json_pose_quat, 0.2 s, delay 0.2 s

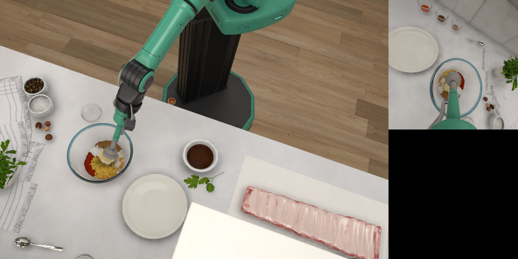R 410 -632 122, 27 -48 -84, -33 -86 39, 40. Camera 820 -640 1084, -36 25 -90, 43 90 8
{"arm": {"position": [0.410, -0.632, 0.122], "rotation": [0.227, 0.949, -0.133, 0.172], "gripper": 0.040}}

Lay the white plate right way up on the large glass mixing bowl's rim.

{"arm": {"position": [0.495, -0.584, 0.138], "rotation": [0.191, 0.965, -0.068, 0.165]}}
